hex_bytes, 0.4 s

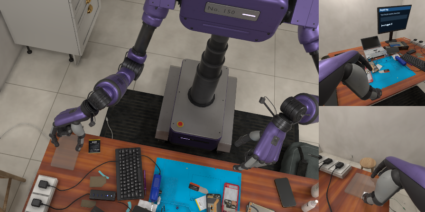R -364 1639 737, -9 89 -44, -98 -1 18, 57, tips 27 25 218, 27 136 219, 11 79 110, -18 75 98, -39 73 89. L 476 1498 645, -48 87 8, 19 1 98, 64, tips 27 -20 218, 26 -144 220, 11 -76 130, -17 -71 116, -37 -69 105. Camera 1694, 6 85 52, 100 -7 0

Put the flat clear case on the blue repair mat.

8C475867982C808784C0A81187F7E580E78E7DC8008008008008008008008008008008008008008008009EC800800800800800800800800800800800800800800800
